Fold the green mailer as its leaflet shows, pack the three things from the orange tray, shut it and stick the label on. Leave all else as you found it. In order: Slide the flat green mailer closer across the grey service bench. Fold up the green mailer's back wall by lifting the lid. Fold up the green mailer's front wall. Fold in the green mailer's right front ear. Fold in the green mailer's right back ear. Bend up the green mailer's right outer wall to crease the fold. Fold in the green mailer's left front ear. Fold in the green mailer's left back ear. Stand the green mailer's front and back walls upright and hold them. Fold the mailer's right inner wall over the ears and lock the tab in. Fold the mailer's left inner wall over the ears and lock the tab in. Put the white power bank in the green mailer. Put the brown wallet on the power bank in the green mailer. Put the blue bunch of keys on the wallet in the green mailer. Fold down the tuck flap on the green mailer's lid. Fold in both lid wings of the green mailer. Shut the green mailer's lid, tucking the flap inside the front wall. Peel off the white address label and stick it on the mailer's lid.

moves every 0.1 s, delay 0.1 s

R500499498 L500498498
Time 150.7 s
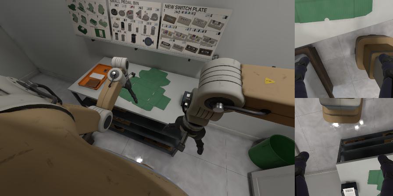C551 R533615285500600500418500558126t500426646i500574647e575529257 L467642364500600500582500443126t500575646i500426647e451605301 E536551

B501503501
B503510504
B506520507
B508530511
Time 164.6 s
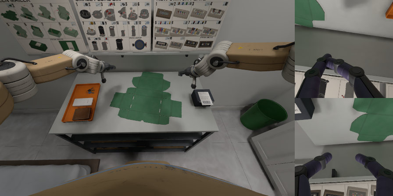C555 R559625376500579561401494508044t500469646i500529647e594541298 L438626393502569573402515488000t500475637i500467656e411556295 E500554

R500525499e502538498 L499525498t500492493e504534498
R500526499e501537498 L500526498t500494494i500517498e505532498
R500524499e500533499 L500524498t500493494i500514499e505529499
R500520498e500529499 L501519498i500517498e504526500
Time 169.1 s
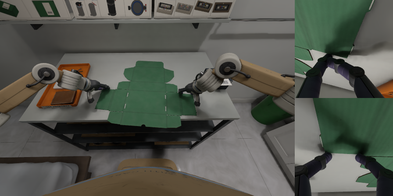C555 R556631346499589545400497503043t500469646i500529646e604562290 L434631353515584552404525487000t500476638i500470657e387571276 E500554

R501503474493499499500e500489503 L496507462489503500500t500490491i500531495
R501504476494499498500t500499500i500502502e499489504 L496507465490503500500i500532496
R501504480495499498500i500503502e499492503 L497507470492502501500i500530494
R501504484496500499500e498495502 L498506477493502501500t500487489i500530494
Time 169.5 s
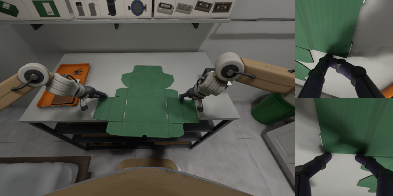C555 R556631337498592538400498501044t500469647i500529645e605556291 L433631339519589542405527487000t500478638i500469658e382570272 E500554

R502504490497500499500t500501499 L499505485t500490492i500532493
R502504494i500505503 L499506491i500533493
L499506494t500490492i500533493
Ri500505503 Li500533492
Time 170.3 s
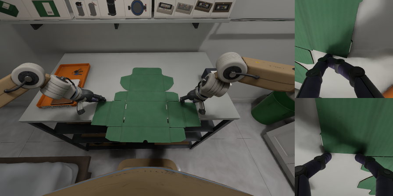C555 R556631333497594535400498499044t500469646i500529647e606553291 L433631333521590538405528486000t500476638i500469657e380567271 E500554

R498477510501504522500i500498498 L525486476498504497500t500492493i500513499e500483508
R498483511503504530500i500496498 L534495465497506494500i500511500e502496503
R498484512504505533500 L538498460496507493500t500493493i500515499e503504501
R497485513504505534500 L538500460496506493500t500491491i500515499
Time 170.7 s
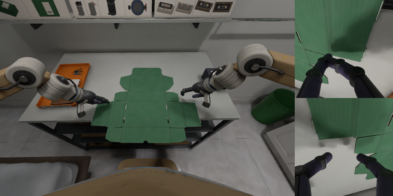C555 R554621337474590536404471505045t500470646i500531647e617552284 L442626324526591533405531491000t500476638i500468657e379561273 E500554

R496486513504505535500 L538501460497506493500t500489489i500514499
R497486514504505536500 L538501460497507492500t500491492
R497486513505505536500 L538501460497507492500
R496489513505505534500 L538500460497506492500t500492493i500514498
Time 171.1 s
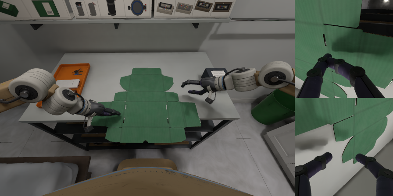C555 R551616343439567543430430509044t500470646i500530647e628558270 L459626308538589527408540498000t500476637i500468657e381565274 E500554

R494493512504505530500 L538500460497506493500
R492502512503504523500 L535503463497506493500t500489491i500513498
R489511512503502515500 L530505468497506494500t500493494i500516497
R486519512502501509500 L520511477498504496500t500492494i500513498
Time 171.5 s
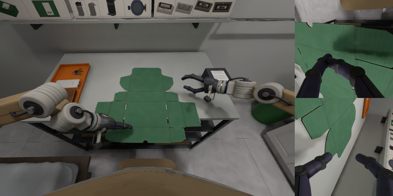C555 R548612349421535549464407509044t500470646i500530647e627568265 L474627292549585520413549504000t500475637i500468656e387572276 E500554

R485522511 L508515489499502498500
R488517507 L502514496i500513499
R495507502 L499509499t500494494
R499500499 L499505499t500493493i500514500
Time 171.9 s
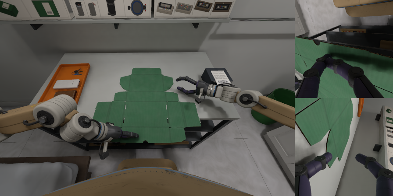C555 R543620354418528550472404508044t500470646i500530647e619576269 L480632286552584516415552506000t500474636i500467656e390579273 E500554

L499504499t500495495
L500505500
L500505500t500493494i500518498
L500505499i500517498
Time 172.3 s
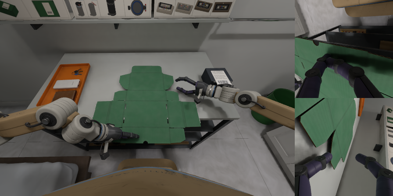C555 R543621354419528551472404508044t500470646i500530647e619576269 L480635286553584516415552506000t500475637i500467657e389580271 E500554

L499505499t500493494i500514498
L499505499
L499505499t500492494i500517497
Lt500491492i500514499
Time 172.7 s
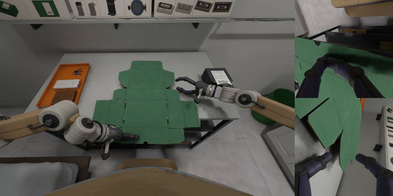C555 R543621354419528551472404508044t500470646i500530647e619576269 L480638286553584516415552506000t500474637i500468656e389582269 E500554

L500501499t500493494
Lt500493493
Lt500495495
hold
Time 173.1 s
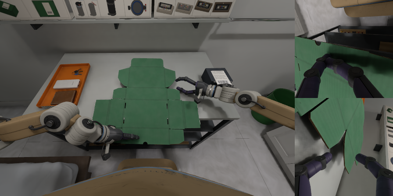C555 R543621354419528551472404508044t500470646i500530647e619576269 L480639286553584516415552506000t500474636i500467656e389582269 E500554

Lt500493494i500514499
Lt500493494
L500499500t500494495
Li500514498
Lt500492494
L500500500t500491492
Lt500494494i500514499
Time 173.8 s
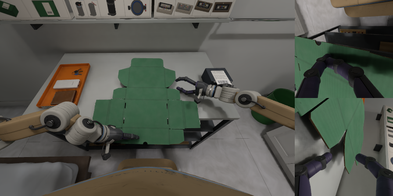C555 R543621354419528551472404508044t500470646i500530647e619576269 L480639286553584516415552506000t500474637i500468656e389582269 E500554

R496499501t500501500i500499500
R488499506 Li500514500
R480499510t500502499i500496499 Lt500494494
R477499512501500499500t500509498i500487497
